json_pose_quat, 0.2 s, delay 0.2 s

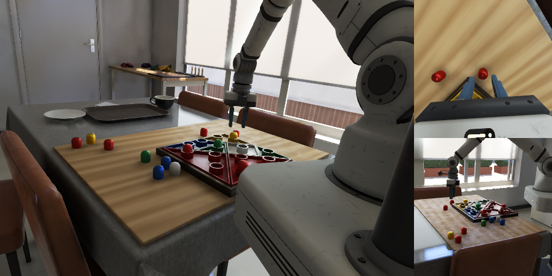R 669 -41 66, 0 0 -100, -26 -96 0, 39. Camera -200 398 321, 89 -33 -32, -32 -94 9
{"arm": {"position": [0.669, -0.041, 0.066], "rotation": [0.001, 0.991, -0.132, 0.001], "gripper": 0.039}}

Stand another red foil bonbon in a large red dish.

{"arm": {"position": [0.669, -0.041, 0.059], "rotation": [0.002, 0.991, -0.132, 0.002]}}
